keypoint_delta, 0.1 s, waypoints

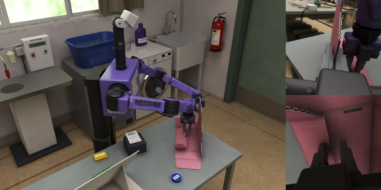R 275 1053 1379, 1 100 0, 99 -2 -13, 26. L 362 941 1454, -13 3 -99, -99 6 13, 6. Base. Camera 1889, -1 49 87, 100 3 0

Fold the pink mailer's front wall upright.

R501500500493500500503500500 L502504494502504501493504502 B500500500
